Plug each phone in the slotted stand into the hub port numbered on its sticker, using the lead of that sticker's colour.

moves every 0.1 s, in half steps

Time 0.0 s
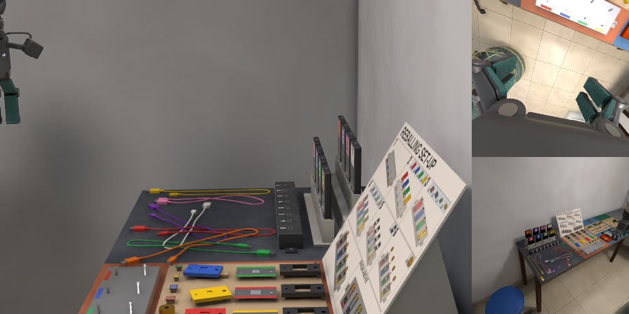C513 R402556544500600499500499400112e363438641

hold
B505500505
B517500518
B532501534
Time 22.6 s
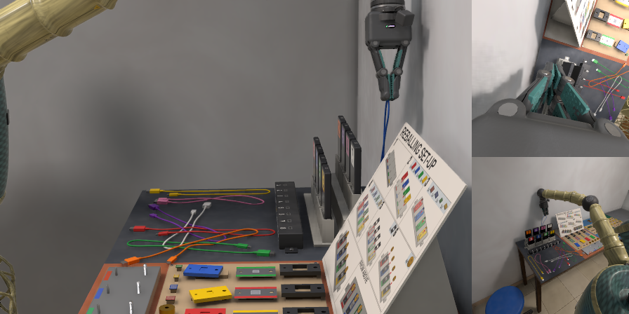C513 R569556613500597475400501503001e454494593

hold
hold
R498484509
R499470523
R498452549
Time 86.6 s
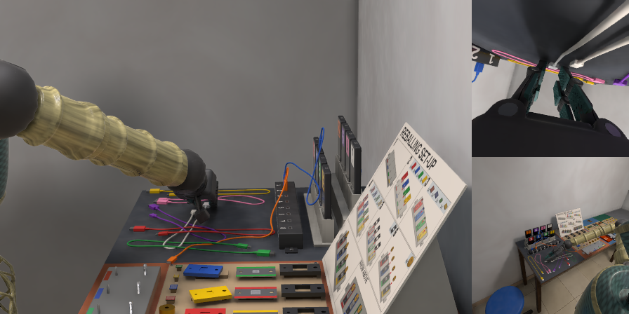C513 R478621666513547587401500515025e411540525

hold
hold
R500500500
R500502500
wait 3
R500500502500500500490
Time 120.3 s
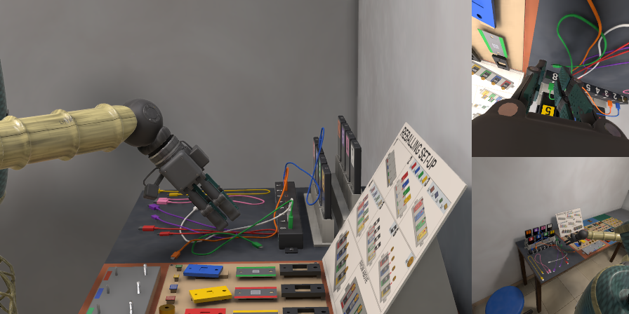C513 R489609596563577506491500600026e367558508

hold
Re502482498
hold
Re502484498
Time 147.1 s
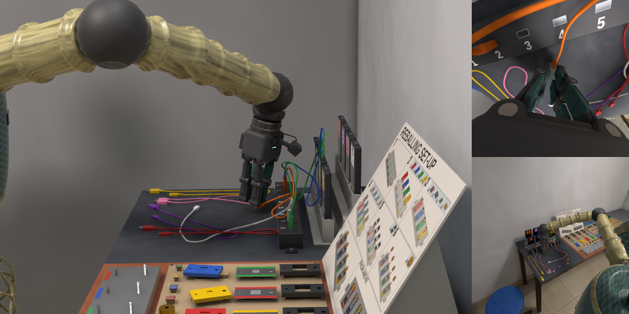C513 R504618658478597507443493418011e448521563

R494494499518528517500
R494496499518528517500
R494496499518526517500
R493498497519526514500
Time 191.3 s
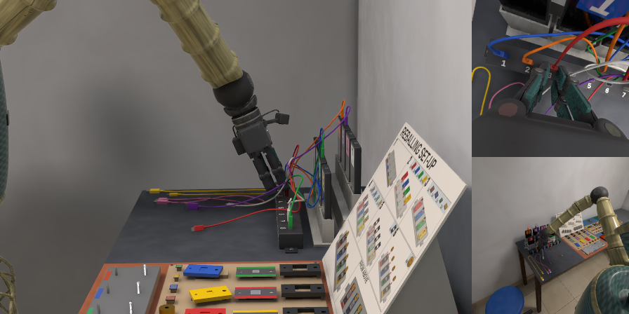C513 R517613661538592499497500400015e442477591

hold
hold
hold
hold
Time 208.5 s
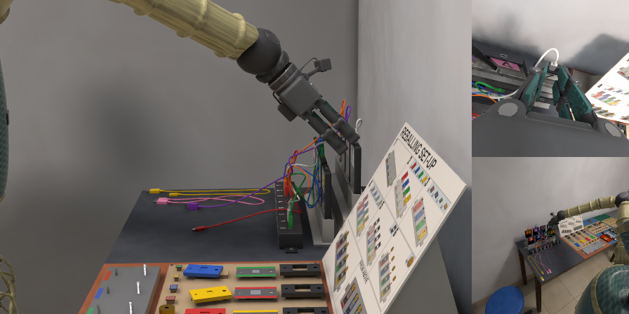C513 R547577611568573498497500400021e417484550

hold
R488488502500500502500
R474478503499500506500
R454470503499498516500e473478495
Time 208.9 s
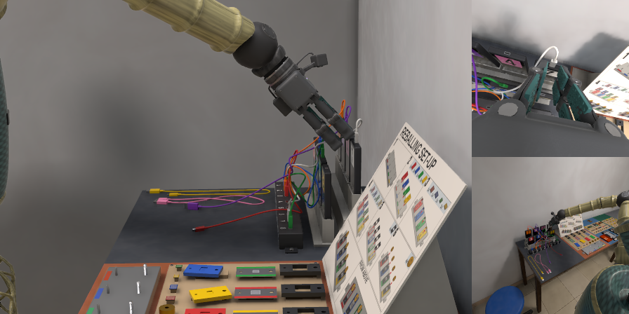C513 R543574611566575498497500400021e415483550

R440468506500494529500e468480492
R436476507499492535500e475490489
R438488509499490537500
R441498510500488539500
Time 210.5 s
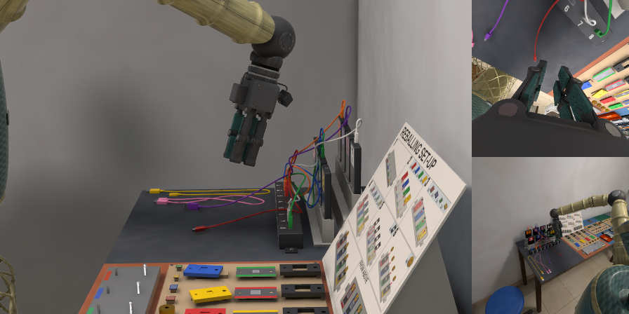C513 R497587620468594488535500406033e426482561

R454552516486486533500
R454554516486486533500e554520552
R454558516484486532500e556526554
R454560516484486532500
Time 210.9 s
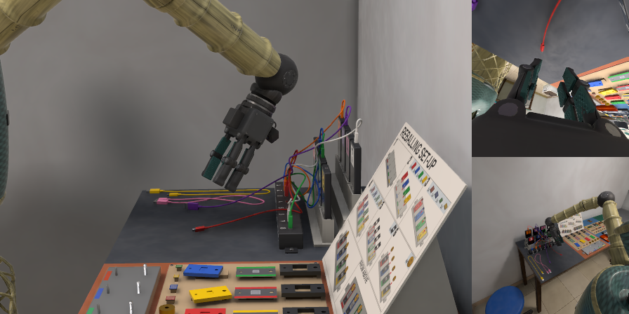C513 R487600624448581474545500411042e438485573

R457556517484486530500
R459552519485488528500
R462544516486488523500
R473530510489492517500e532524538
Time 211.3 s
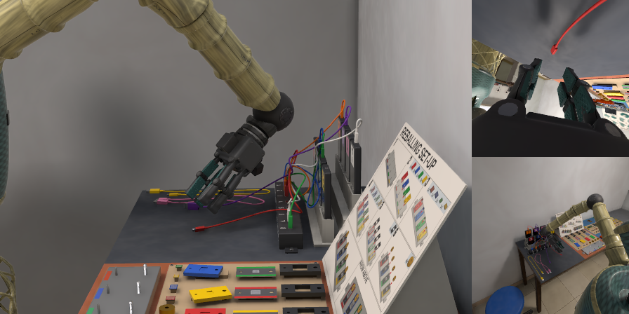C513 R479611627437567460553500415042e449491587

R483518508492496512500e521520522
R491508504
R495504503498498502500
hold
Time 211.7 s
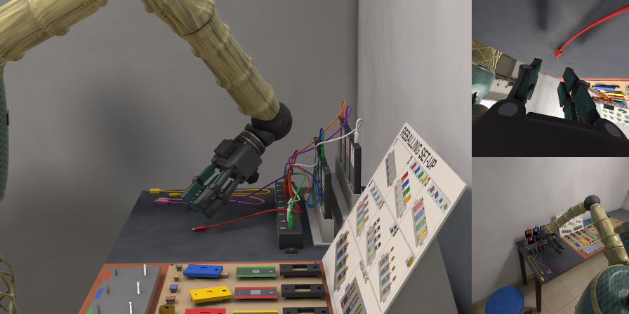C513 R477612628435563457555500416042e452494590

hold
hold
R495502505502504498481
R490506512502508498500
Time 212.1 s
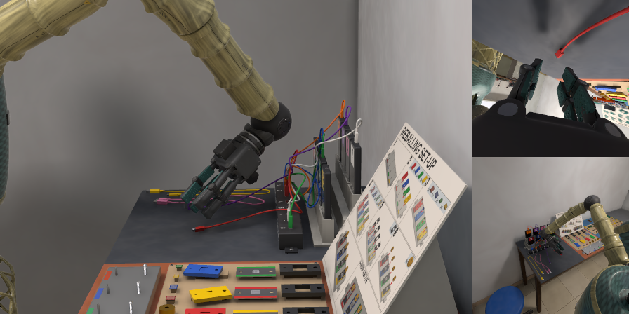C513 R476613629435563459553500415032e452494590

R486512519503514495500
R482516522503518495500
R485518515503514495500
R493518507501508496500
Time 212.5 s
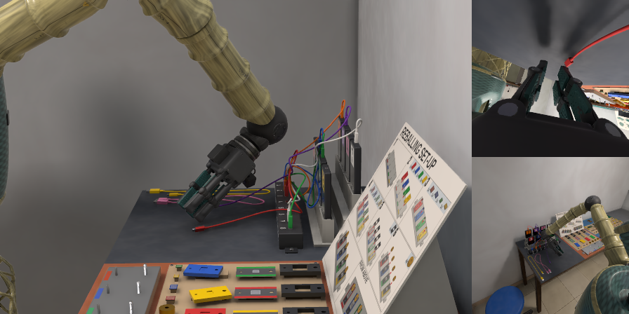C513 R473617632433566467544500410023e452494588

R502512498502504498500
R505506487500502500500
R507502482e499510486
R507502484e497508486
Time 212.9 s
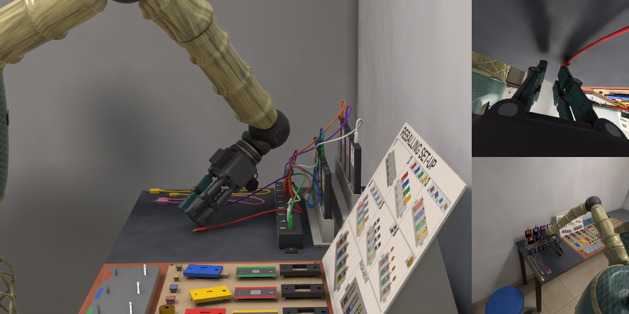C513 R474618630433566468543500410023e452496586

R507502484
R507500486
R507500486
R506502489
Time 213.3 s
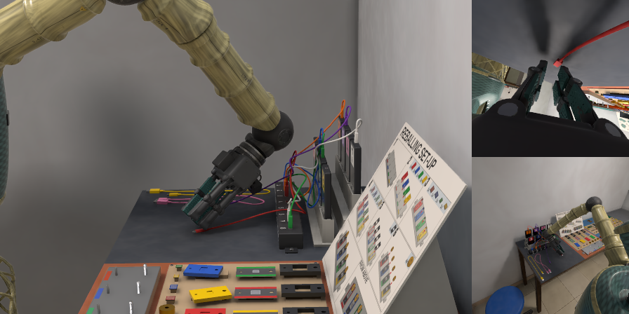C513 R476618626433566468543500410023e451497585

R503504495
R500506500500500500488
hold
R500504500
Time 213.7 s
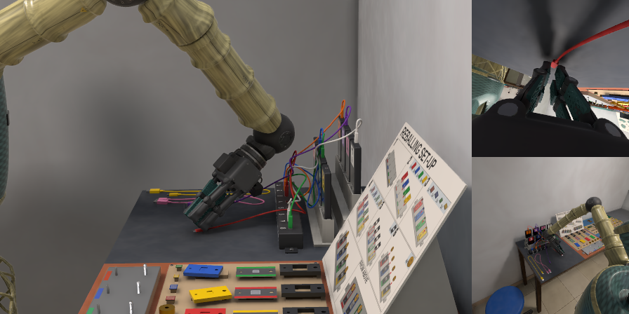C513 R476619626433566468543500410011e451497585

R500506498
R500508498
hold
hold
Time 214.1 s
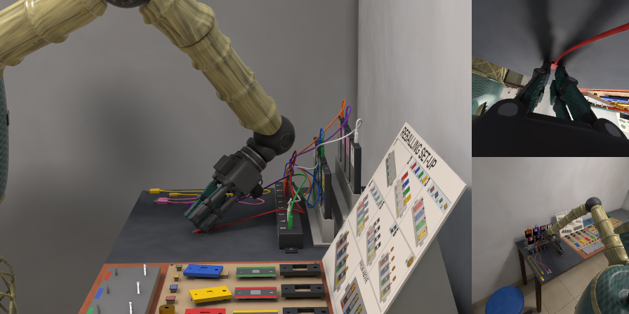C513 R476620626432566468543500410012e452498585

hold
R500500500500500500494
R500500500500500500494
R500500500500500500494
hold
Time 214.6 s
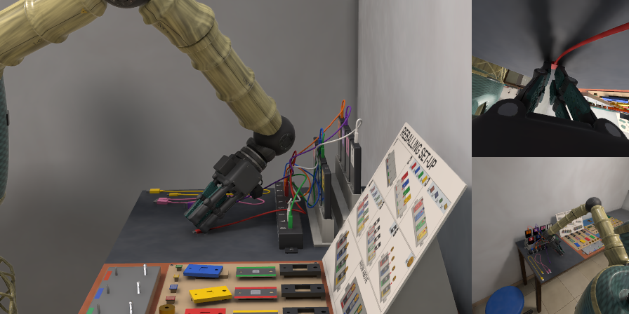C513 R476620625432566468543500410010e452498585

hold
hold
R500486502501500496500
R505470505504502489500
R515448515509504482500e467464468
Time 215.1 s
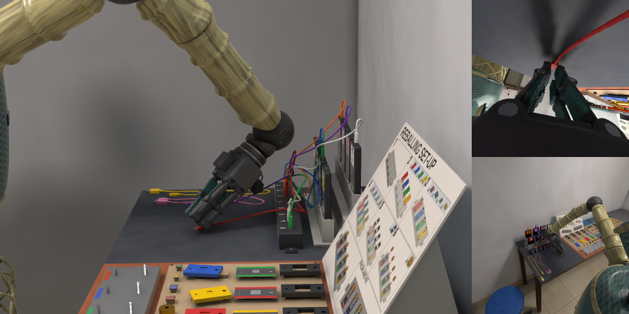C513 R477618626435569469543500410010e450495583

R528434527511508475500e460460463
R542434534514510469500e459458468
R546438537514512469500e462464473
R549440541514512467500e465466479
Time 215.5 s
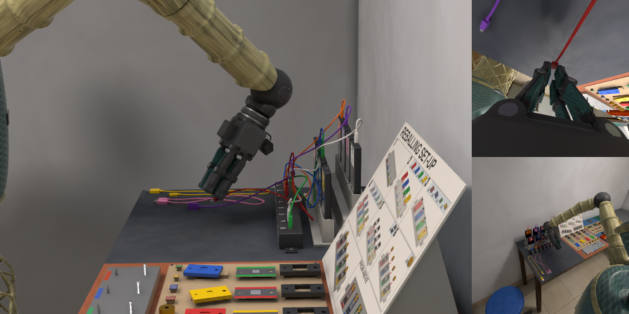C513 R486604633450584480536500407010e441486577

R548446543514512467500e468468484
R548450543511512465500e471470490
R548452543511512465500
R548454543511512465500
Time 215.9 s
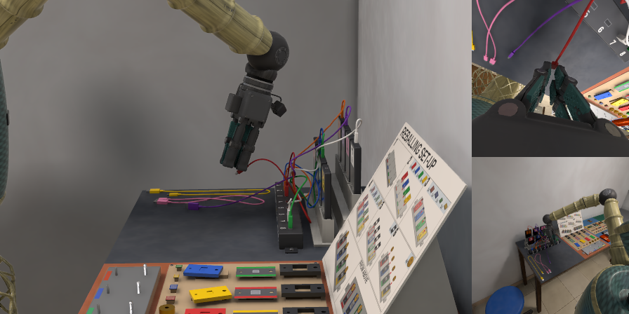C513 R496593642472596492528500404010e435480574

R548456543509512465500
R546460544509512463500e478472504
R546464546509512463500e481472506
R544468544507512464500e483468516
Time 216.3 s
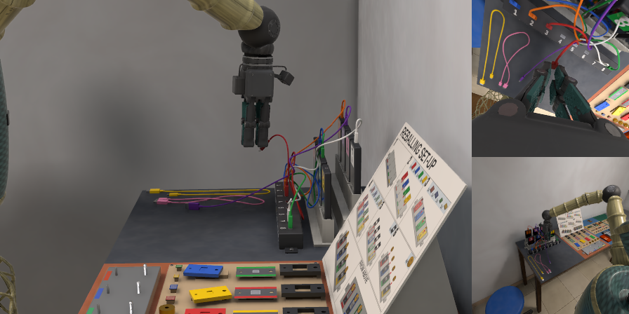C513 R507584651497600500519500402010e430473576

R544472546506512462500e485464528
R545476548506512462500e487460537
R543482548505512462500e490458551
R543492548503512463500
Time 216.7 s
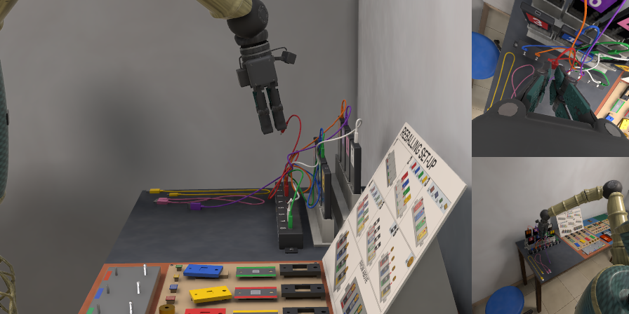C513 R517578661525597502510500400010e428465584

R543500550503512463500
R543508550503512463500
R545514548501512463500e503452632
R545522540499510465500e507468631
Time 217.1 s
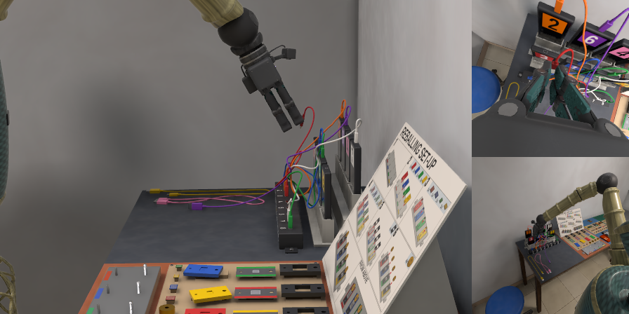C513 R527579672550587500501500400010e428455607

R543528530500508469500e513486612
R532528516499504478500
R520522506499502486500
R510518500
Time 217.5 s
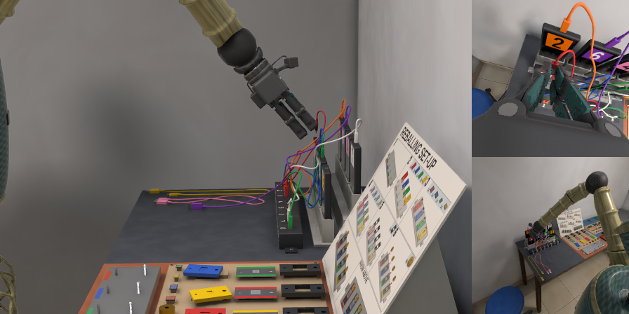C513 R534585676564577498497500400010e431454623

R504510499
R500504500
hold
hold
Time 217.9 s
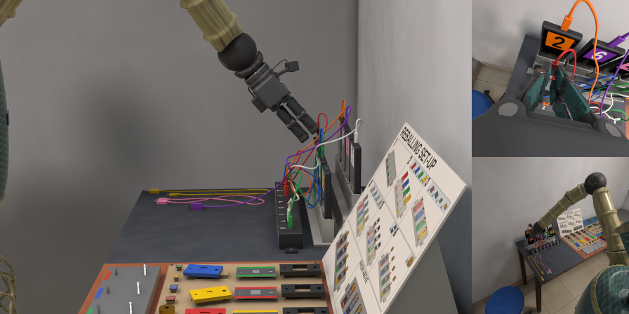C513 R534586676564577498497500400010e433455623

hold
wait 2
R498502500
R498504502
R498508502
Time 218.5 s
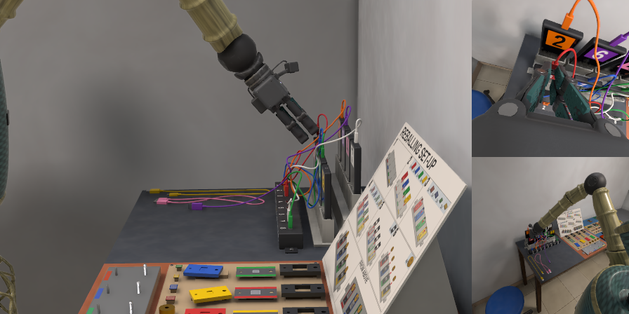C513 R534587676564577498497500400010e433455623

R498508500
R498512500
R500514500
R500516500
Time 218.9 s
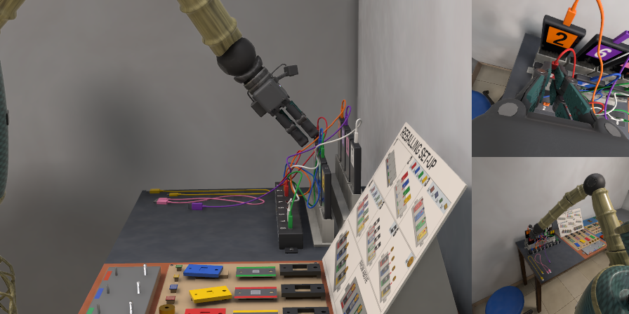C513 R534589676565576498497500400010e434457623

R500522500
R500526500
R500526500500500502500
R500528500
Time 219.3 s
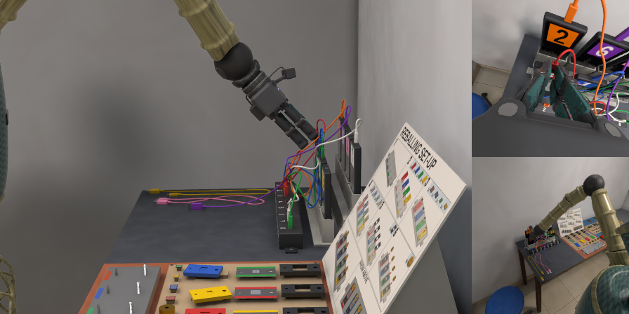C513 R534590676567574498497500400010e436458622

R502526500
R502514500
R502504500
R500502500
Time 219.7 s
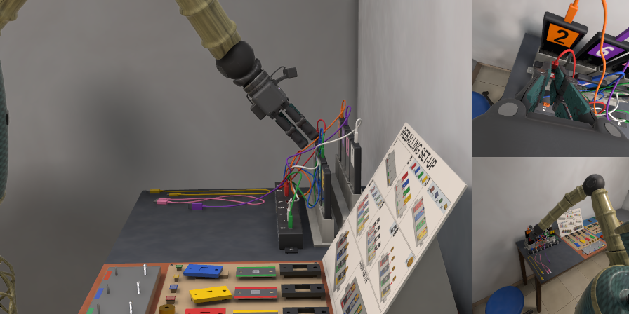C513 R534590676565576498497500400010e435458623

hold
hold
R500500500500500500500
hold
hold
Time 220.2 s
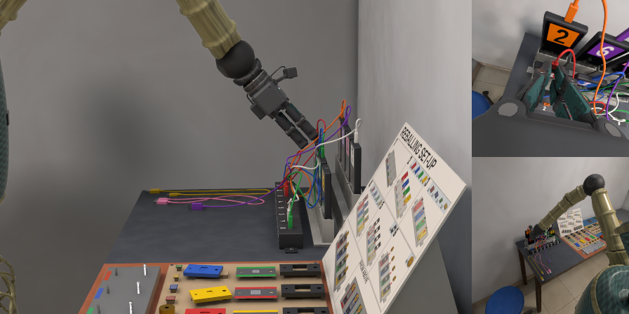C513 R534590676565576498497500400010e435457623

hold
R500500500500500500511
hold
hold
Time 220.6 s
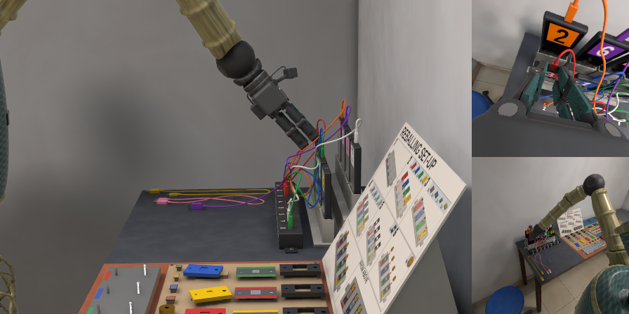C513 R534590676565576498497500400021e435457623

hold
hold
hold
R488490502501500504500
R476480501500500508500
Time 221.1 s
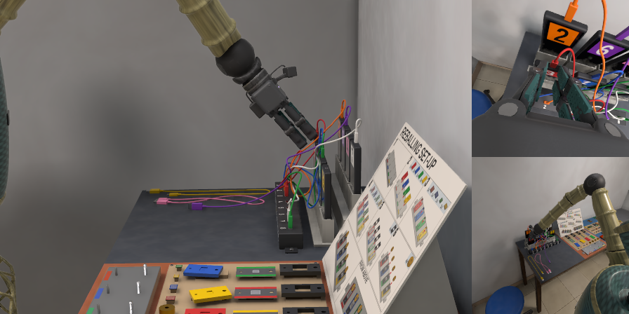C513 R532588676564577498497500400021e434456623

R459470498500502518500e472478481
R447470499500504529500e474484454
R442478498501506535500e487500435
R442488496502506538500
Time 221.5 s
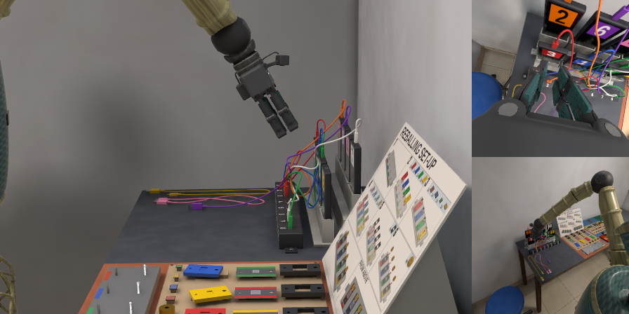C513 R521583676546588496493499400021e428453615

R444498497504506540500
R446504497504508540500
R448510494504508540500
R450512494504508540500e524544448
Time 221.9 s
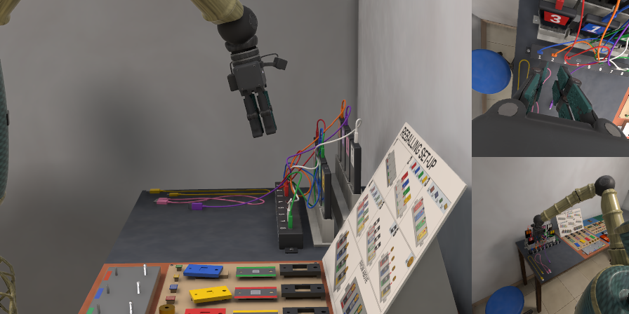C513 R510584675519598498488500401021e431459602

R453516491504510540500e527546454
R453520491506510540500e526546460
R454524493506510538500e527546464
R455526491506510538500
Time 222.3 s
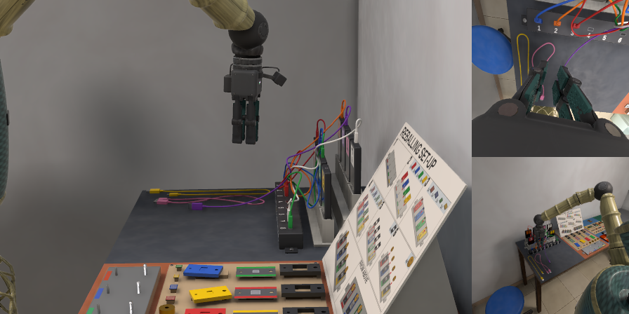C513 R499588673491600502480500402021e436469593

R455530491508510539500
R457532488510510539521
R457534488510510537500
R457538488510510537500
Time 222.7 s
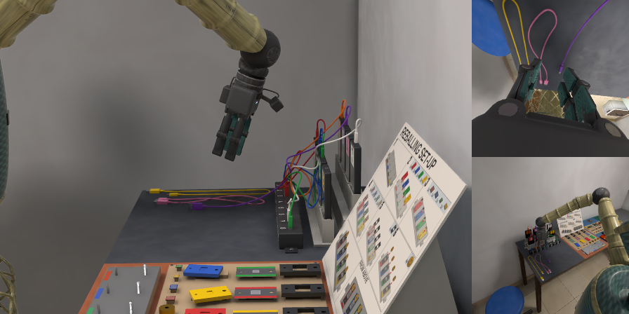C513 R490595670465593510473500404042e441479586

R457540490510510537500e526566468
R459542488510510537500
R458544486512510536500
R459542488514510536500
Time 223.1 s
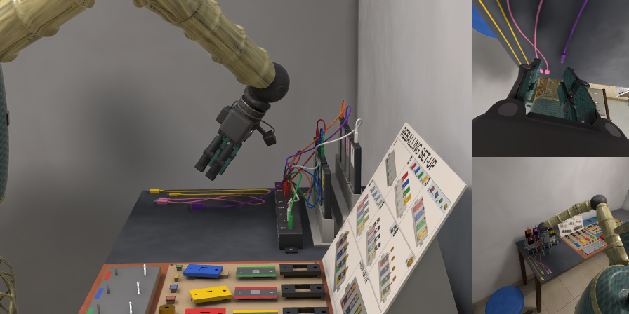C513 R481605668443579521465500406042e446493580

R461540490513508532500
R465536491512508528500
R474526493509506523500
R482518493505504515500
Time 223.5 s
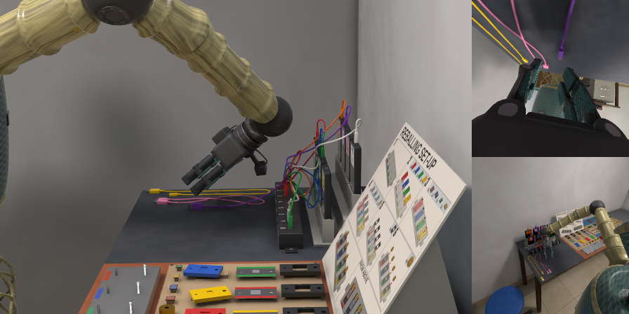C513 R474611666430565530461500408042e449504574

R491510498502502508500
R496504499501502504500
R498500500
hold
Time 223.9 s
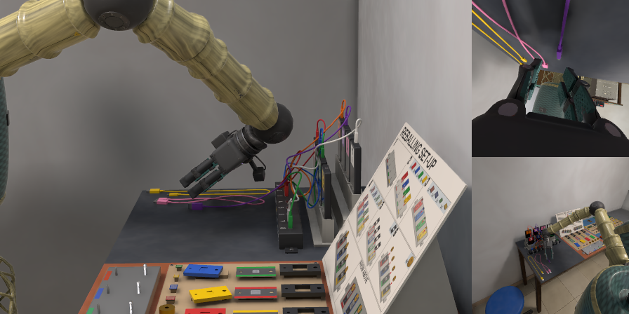C513 R473613666428562531460500409042e449506574

hold
R500500500500502502485e500512492
R502500500504504507500e502520487
R505504495507510515500
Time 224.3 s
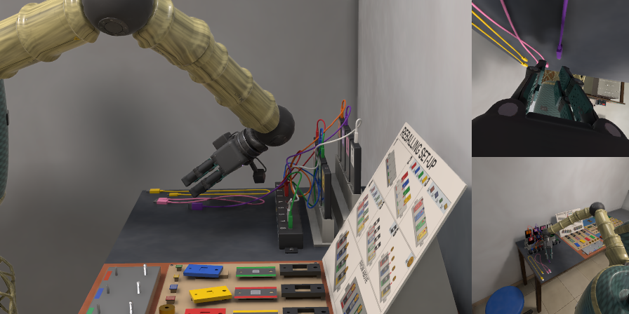C513 R474613665427559534458500409027e450509572

R507506494510514520500
R509510494513518524500
R509512494513518524500
R507516494513516522500
